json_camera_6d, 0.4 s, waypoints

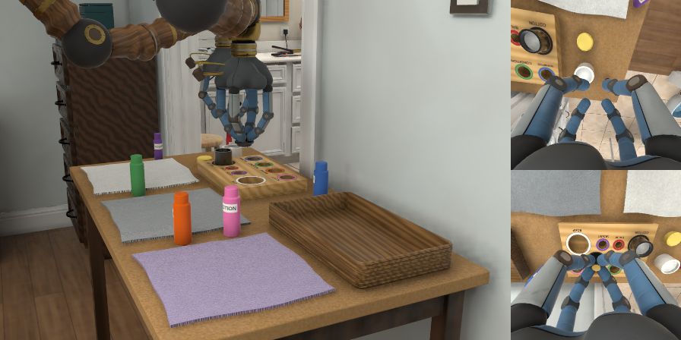R -26 -84 1329, 0 96 27, 35 -25 90, 13, tips 0 -15 177, 16 0 176, 0 17 177, -16 0 176. L -79 -161 1592, 1 96 27, -98 -5 21, 40, tips 0 30 179, 30 0 179, 0 -29 179, -30 0 178. Base. Camera 408, 0 -96 -27
{"right": {"position": [-0.026, -0.084, 1.329], "rotation": [-0.938, -0.092, 0.334, 0.346, -0.251, 0.904], "gripper": 0.013, "thumb": [0.000, -0.015, 0.177], "index": [0.016, 0.000, 0.176], "middle": [0.000, 0.017, 0.177], "ring": [-0.016, 0.000, 0.176]}, "left": {"position": [-0.079, -0.161, 1.592], "rotation": [-0.217, 0.264, -0.940, -0.976, -0.053, 0.210], "gripper": 0.040, "thumb": [0.000, 0.030, 0.179], "index": [0.030, 0.000, 0.179], "middle": [0.000, -0.029, 0.179], "ring": [-0.030, 0.000, 0.178]}, "base": [0.000, 0.000, 0.000]}

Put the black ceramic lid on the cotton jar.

{"right": {"position": [-0.066, -0.105, 1.402], "rotation": [-0.938, -0.092, 0.333, 0.346, -0.255, 0.903], "gripper": 0.000, "thumb": [0.000, -0.008, 0.172], "index": [0.008, 0.000, 0.172], "middle": [0.001, 0.005, 0.170], "ring": [-0.008, 0.001, 0.172]}, "left": {"position": [-0.078, -0.153, 1.643], "rotation": [-0.345, 0.260, -0.902, -0.939, -0.089, 0.333], "gripper": 0.039, "thumb": [0.000, 0.030, 0.179], "index": [0.030, 0.000, 0.179], "middle": [0.000, -0.029, 0.179], "ring": [-0.030, 0.000, 0.179]}, "base": [0.000, 0.000, 0.000]}
